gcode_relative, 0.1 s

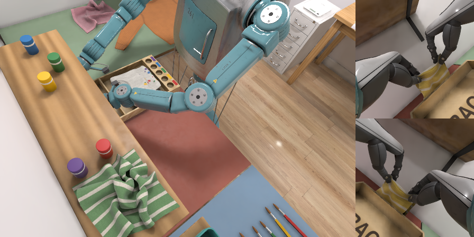R 664 -76 114, 48 32 -82, 80 24 56, 0, tips 14 39 125, 22 52 126, 4 57 124. L 659 9 113, 52 -26 -82, -82 13 -56, 0, tips 15 -40 124, 21 -54 127, 5 -56 124. Base. Camera 631 557 866, -35 -39 -85, -84 52 11

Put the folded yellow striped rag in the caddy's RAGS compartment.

T1 G91 G1 X-5.0 Y-0.4 Z-0.7 A-0.2 B0.7 C0.0 S0.0
T2 G91 G1 X-5.3 Y0.5 Z-0.4
